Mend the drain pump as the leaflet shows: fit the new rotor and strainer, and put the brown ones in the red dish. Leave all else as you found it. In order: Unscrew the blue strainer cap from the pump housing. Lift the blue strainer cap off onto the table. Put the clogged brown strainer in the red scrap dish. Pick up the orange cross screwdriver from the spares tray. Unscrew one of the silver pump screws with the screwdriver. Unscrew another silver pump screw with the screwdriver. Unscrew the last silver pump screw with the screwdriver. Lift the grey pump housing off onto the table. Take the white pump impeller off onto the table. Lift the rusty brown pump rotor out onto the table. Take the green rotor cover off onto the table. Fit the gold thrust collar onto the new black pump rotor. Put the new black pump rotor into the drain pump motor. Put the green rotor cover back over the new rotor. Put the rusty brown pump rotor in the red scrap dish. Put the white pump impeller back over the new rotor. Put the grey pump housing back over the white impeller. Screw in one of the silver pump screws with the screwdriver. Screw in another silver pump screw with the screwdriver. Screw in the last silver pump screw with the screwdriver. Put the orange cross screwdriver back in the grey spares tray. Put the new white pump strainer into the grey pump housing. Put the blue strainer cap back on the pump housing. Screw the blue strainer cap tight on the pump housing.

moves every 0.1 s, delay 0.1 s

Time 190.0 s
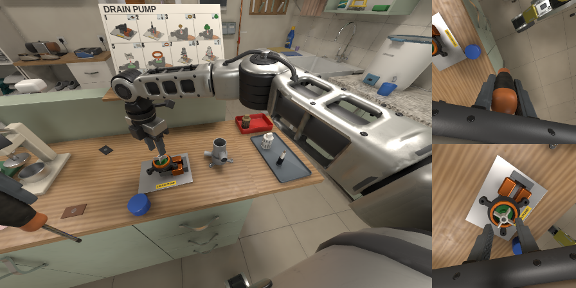C544 R451588332500600500587500452037e522526318 L433549268502600498463499407029e376515227 E480544

R500500500
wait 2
R500507500
R500515499
R500517499
R500515499
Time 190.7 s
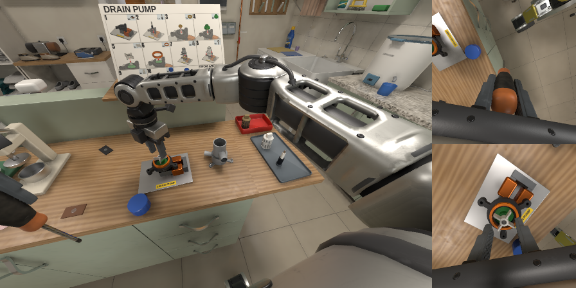C544 R451594332500600500588500452037e522529318 L433549268502600498463499407029e376515227 E480544

R499513500
R500511500
R500506500
hold
hold
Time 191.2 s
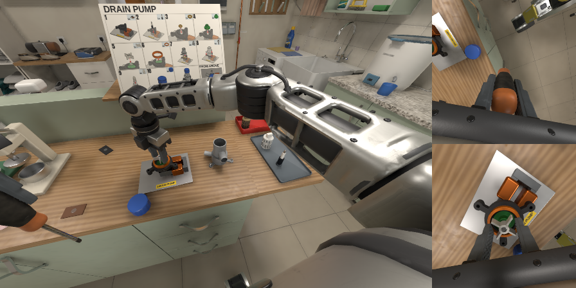C544 R451598332500600500588500452037e521531318 L433549268502600498463499407029e376515227 E480544

R500500500500500500463
hold
hold
hold
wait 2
R500493500
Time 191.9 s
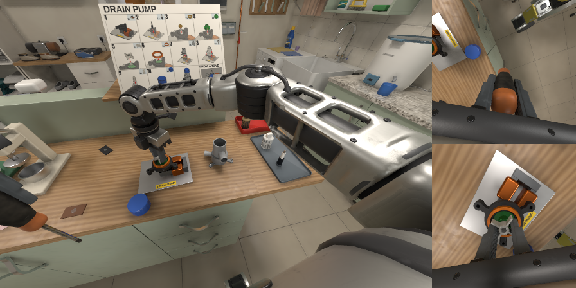C544 R451598332500600500588500452023e521531318 L433549268502600498463499407029e376515227 E480544

R501486500e502488500
R506480498e508485503 Le500496497
R514479495
R527489490
R540504485
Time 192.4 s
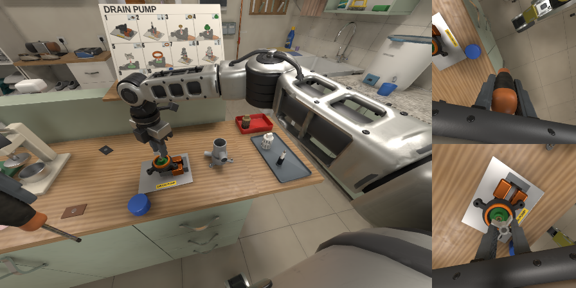C544 R457590329500600500588501452023e529525321 L433549268502600498463499407029e376514227 E480544

R545509483
R546510482e543497507
R546511483
R546511483
R546511483
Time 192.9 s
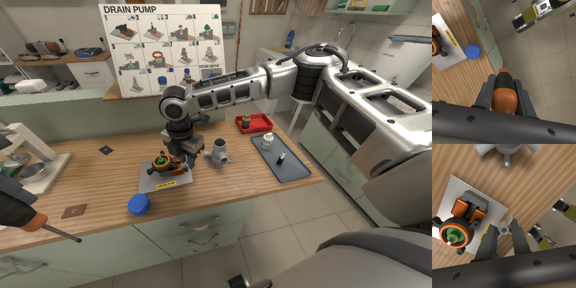C544 R485596319499600500588501452023e553525325 L433550268502600498463499407029e376514227 E480544

R545512483
R541517484
R534523486e529506495
R522530491
R510534497
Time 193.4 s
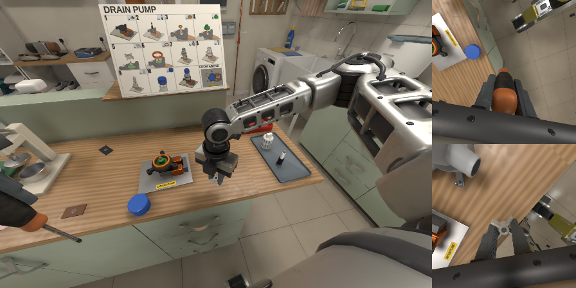C544 R502606313499600500588501452023e570529323 L433550268502600498463499407029e376514227 E480544

R503530499
R501521500
R500514500
R500510500
R500506500
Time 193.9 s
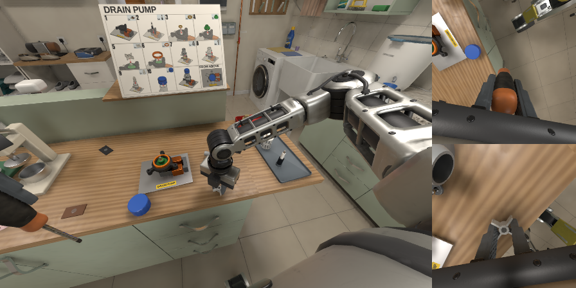C544 R503618312500600500588500452023e569535323 L433550268502600498463499407029e376514227 E480544

R500502500500500500511
hold
hold
hold
hold
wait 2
